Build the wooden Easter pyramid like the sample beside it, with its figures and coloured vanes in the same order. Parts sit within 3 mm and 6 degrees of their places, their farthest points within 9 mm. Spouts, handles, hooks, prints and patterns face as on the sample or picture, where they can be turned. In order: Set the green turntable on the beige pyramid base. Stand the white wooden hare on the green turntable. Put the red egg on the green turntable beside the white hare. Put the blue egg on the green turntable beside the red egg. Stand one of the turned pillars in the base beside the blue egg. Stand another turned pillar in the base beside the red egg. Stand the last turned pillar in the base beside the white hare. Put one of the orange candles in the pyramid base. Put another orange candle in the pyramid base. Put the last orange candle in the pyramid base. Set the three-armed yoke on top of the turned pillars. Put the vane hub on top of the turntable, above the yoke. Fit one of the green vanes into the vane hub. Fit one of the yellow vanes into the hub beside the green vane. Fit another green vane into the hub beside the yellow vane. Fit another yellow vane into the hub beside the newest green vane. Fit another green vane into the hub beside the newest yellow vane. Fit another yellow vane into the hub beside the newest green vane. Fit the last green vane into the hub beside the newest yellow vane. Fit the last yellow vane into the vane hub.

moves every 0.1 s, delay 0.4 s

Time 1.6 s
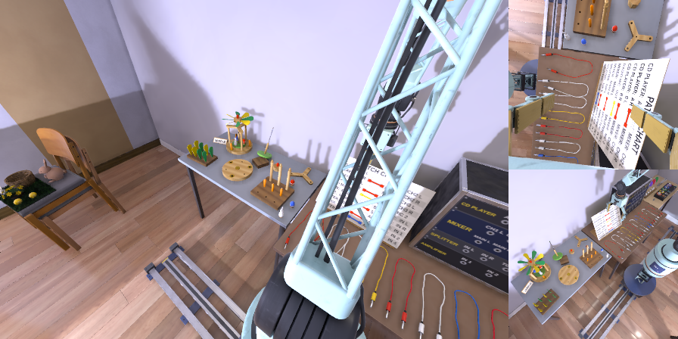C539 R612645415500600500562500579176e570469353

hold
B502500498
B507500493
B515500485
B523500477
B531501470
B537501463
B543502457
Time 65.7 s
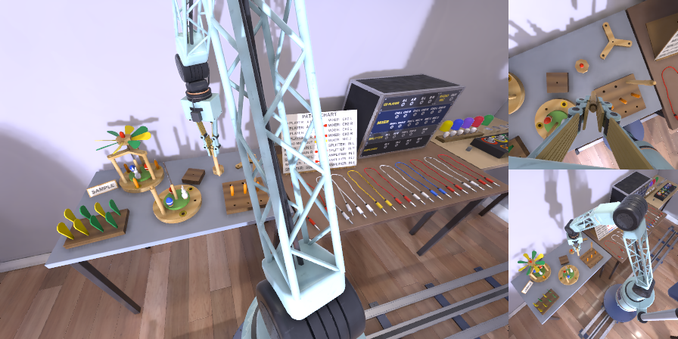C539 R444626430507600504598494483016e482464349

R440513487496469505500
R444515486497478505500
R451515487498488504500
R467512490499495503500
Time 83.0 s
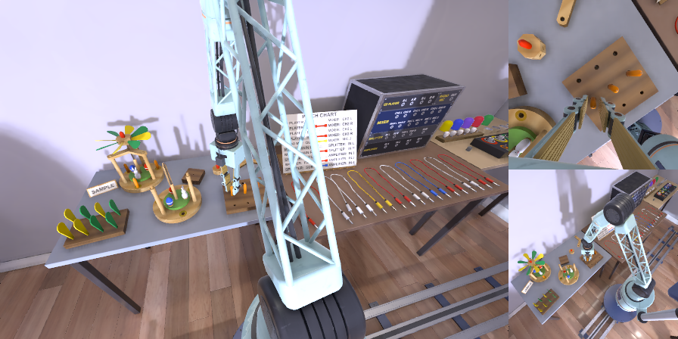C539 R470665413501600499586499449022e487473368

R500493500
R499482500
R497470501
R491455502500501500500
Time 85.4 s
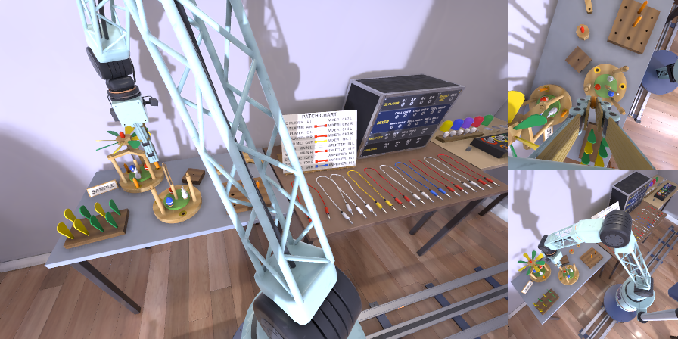C539 R392621411502600502543501410012e461467341

R503551488
R505534492
R505518495
R503506497
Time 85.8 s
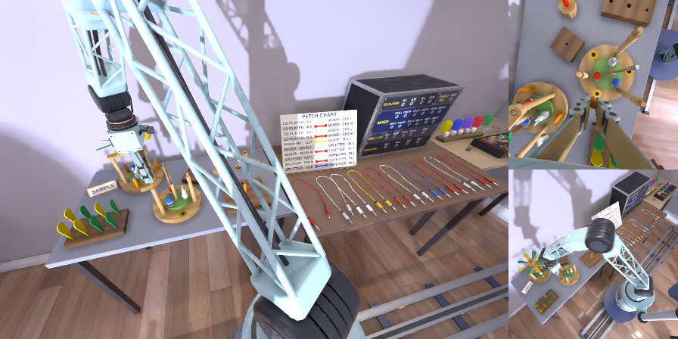C539 R384648405501600500530499405012e445479349

hold
hold
hold
hold
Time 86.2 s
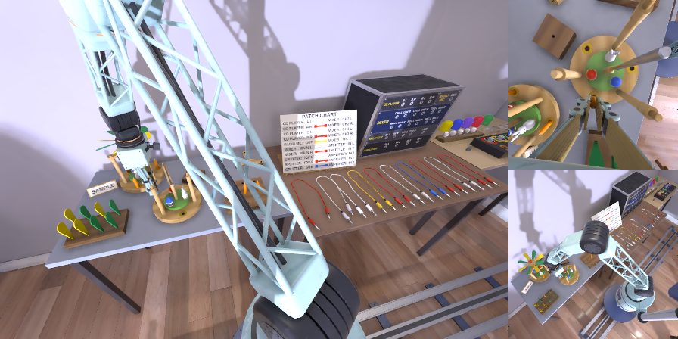C539 R386658402499600500529500404012e442482351

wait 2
R500505501
R499510501
R499513501
R499512500
R500512500500500500500
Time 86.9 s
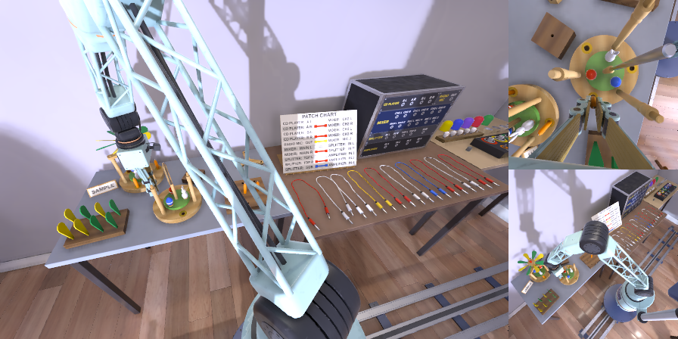C539 R386658402499600500529500404012e441483352

R500513500
R500513500
R500512500
R500509500
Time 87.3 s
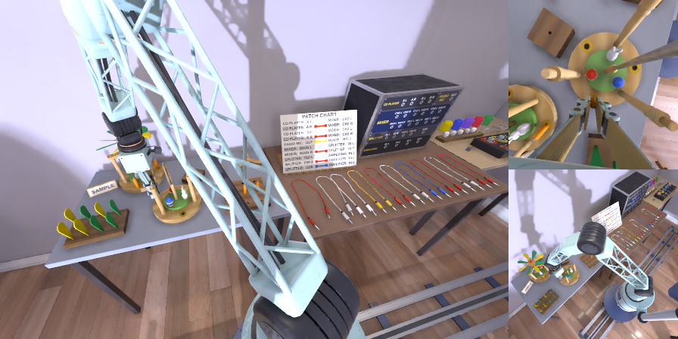C539 R386663402500600499529499404012e439485354

R500511500
R500513500
R500515500
hold
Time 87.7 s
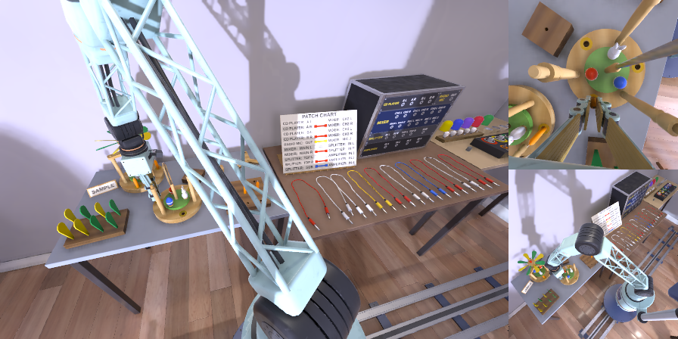C539 R385666403500600499529499404012e437487355

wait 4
R500512500
R500508500
R500504500
R500501500500500500530
R500500500
hold
hold
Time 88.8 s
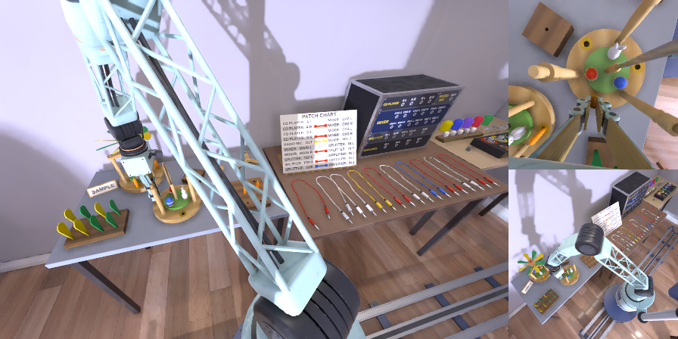C539 R385666403500600499529499404012e438487355

hold
hold
hold
hold
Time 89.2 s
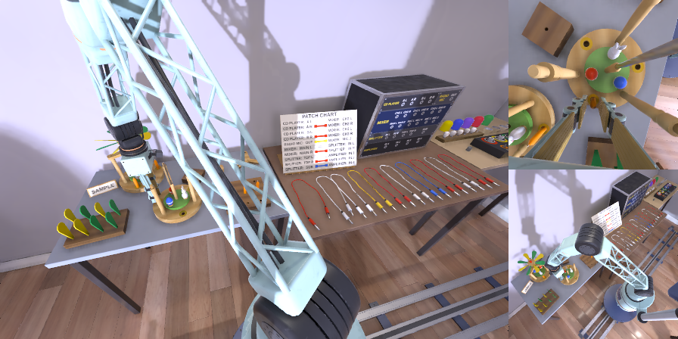C539 R386666402500600499529499404043e438487355

R500497500
R500494500
R500485500
R500475500
R500461500
R498452501
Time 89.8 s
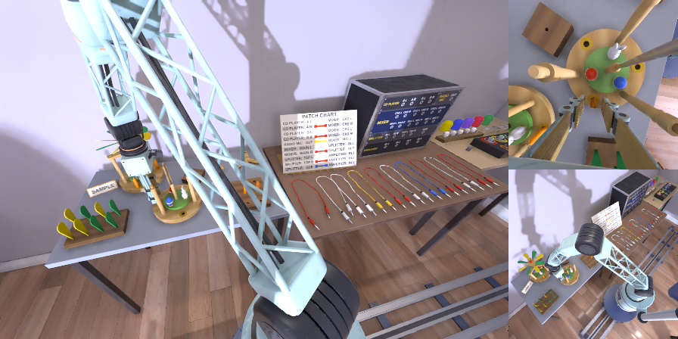C539 R386665402500600499529499404042e438486354

R497444501500499499500
R497439502500497498496
R501436502500495497500
R507438503500494496500
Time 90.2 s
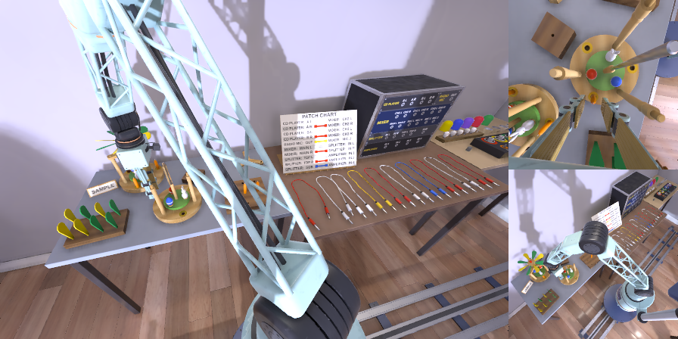C539 R385653403499600500529500404042e445479349

R519442504500493495500
R531448506501493495500
R545461508500493496500
R556475509500493497500
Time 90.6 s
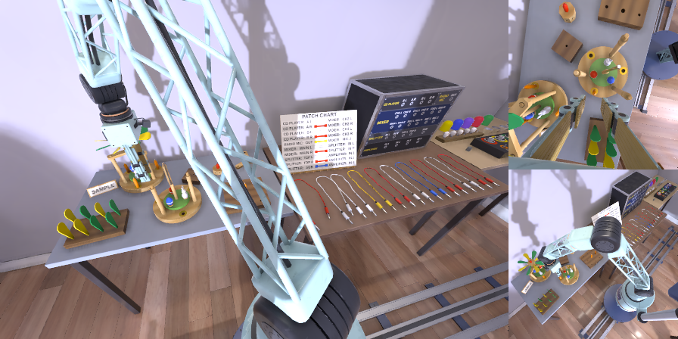C539 R385627403502600500534500406038e454469339

R562492509500493497500
R564503508500493497500
R563513508499493497500
R563518508499493498500
